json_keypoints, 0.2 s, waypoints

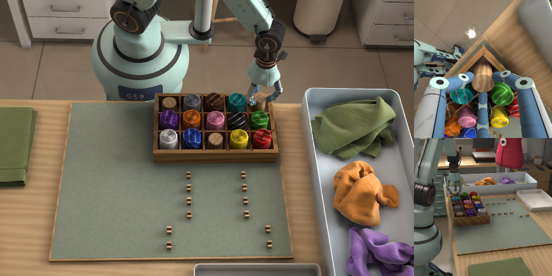R 190 366 928, 0 1 -100, 97 22 0, 38, tips 0 -27 146, 24 13 146, -24 13 146. Base. Camera 1259 67 2206, -58 8 -81, 7 100 5
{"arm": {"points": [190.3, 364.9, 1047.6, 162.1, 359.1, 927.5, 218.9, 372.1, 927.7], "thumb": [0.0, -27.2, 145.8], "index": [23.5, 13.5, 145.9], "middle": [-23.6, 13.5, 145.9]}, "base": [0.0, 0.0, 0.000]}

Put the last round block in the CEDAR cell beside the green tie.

{"arm": {"points": [190.3, 365.1, 1020.7, 169.0, 360.2, 900.7, 211.4, 369.9, 900.6], "thumb": [0.0, -24.2, 144.8], "index": [19.5, 10.5, 144.9], "middle": [-19.6, 11.5, 144.9]}, "base": [-0.5, -0.1, 0.000]}
